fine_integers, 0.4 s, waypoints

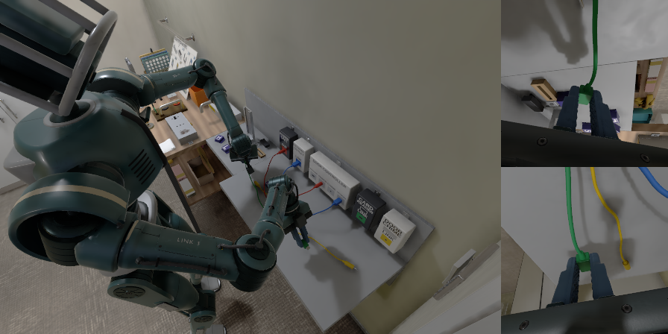R 498 -138 62, 20 -45 -87, 92 40 1, 16. L 390 289 61, 7 50 -87, -99 13 0, 16. Base. Camera 331 -515 821, 7 70 -71, 97 -20 -11
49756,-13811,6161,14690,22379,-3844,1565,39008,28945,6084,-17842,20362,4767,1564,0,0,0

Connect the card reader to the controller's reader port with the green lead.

51303,-14609,11822,9234,24697,-2423,0,41834,22747,11797,-14283,22585,3880,0,13,5,2
